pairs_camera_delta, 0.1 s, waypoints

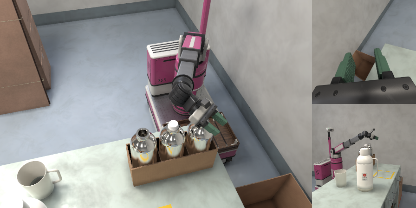R 230 83 995, 76 64 -11, -62 67 -41, 42. Camera 1997, 0 -67 -74

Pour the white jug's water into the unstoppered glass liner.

position x=-95 y=+10 z=-1 rotation rx=+2.8 ry=+4.7 rz=+8.1
